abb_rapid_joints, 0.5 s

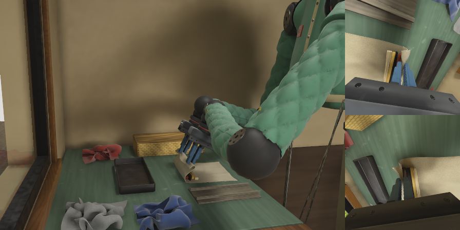R joints 3 33 -33 126 16 -84 -58, 566 -161 72, 43 10 -90, -87 -21 -44, 7. L joints 44 26 -87 119 19 -100 11, 538 -28 72, 43 11 -90, 87 21 44, 8. Torso joints 824. Base. Camera 600 1159 467, 1 -98 -18, -100 -1 1
T_ROB_R: MoveAbsJ [2.5,33.3,-33.5,126.5,15.8,-84.2,-58.2], vmax, fine, tool0;
T_ROB_R: g_MoveTo 7.2;
T_ROB_L: MoveAbsJ [43.7,26.5,-86.9,119.4,19.3,-99.7,10.6], vmax, fine, tool0;
T_ROB_L: g_MoveTo 7.6;
Set_torso [823.9];
Set_base [0.0,0.0,0.0];

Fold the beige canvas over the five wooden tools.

T_ROB_R: MoveAbsJ [-0.8,34.6,-33.5,127.2,12.5,-78.5,-57.7], vmax, fine, tool0;
T_ROB_R: g_MoveTo 5.9;
T_ROB_L: MoveAbsJ [43.2,25.8,-90.0,119.6,14.1,-100.4,12.9], vmax, fine, tool0;
T_ROB_L: g_MoveTo 6.4;
Set_torso [825.0];
